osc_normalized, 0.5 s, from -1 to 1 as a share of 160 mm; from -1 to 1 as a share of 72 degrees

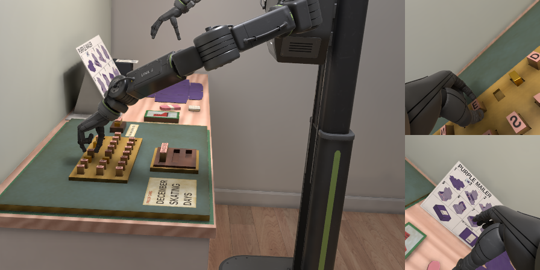R 476 -353 1100, 0 0 -100, 100 0 0, 81, tips 13 -10 103, 18 89 104, 3 90 105, -11 90 102, -24 88 86. L 640 279 852, -1 0 -100, -100 -1 1, 11, tips 12 -23 105, 12 -57 105, 5 -37 62, -8 -34 56, -18 -32 50. Base. Camera 359 1654 1343, -2 -95 -30, -100 0 6

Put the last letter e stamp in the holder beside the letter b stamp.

[0.000, 0.000, 0.000, 0.000, 0.000, 0.000, -1.00, 0.000, 0.000, 0.000, 0.000, 0.000, 0.000, 0.000, 0.000, 0.000, 0.000, 0.000, 0.000, 0.000, 0.000, 0.000, 0.001, 0.001, -0.003, 0.000, 0.000, 0.000, 0.91, 0.001, -0.021, 0.000, 0.001, 0.021, 0.001, 0.000, 0.000, 0.000, 0.000, 0.000, 0.000, 0.000, 0.000, 0.000, 0.000, 0.000, 0.000]
